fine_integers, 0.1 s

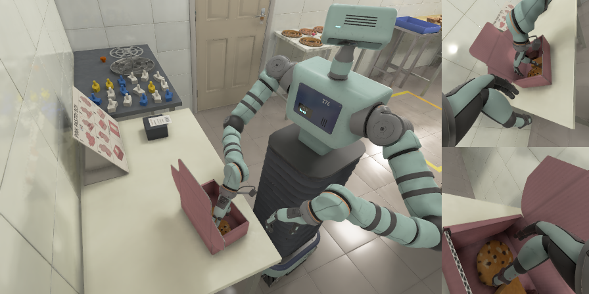R 529 52 64, 4 2 -100, 93 36 4, 79, tips 13 -9 104, 17 81 106, 4 86 105. L 434 232 197, 4 3 -100, -67 74 0, 46, tips 13 -11 105, 17 -69 105, 4 -69 106. Base. Camera 830 433 871, -44 -60 -67, -83 56 5
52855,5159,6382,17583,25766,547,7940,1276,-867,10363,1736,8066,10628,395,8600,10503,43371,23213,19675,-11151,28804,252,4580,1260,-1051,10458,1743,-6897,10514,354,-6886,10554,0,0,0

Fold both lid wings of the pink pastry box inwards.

52964,4732,10558,17248,25900,437,6446,1304,-176,10414,1741,7522,10511,345,7520,10493,44856,21823,20112,-8892,29033,498,5511,1265,-575,10446,1725,-7260,10498,357,-7305,10543,-3,10,2
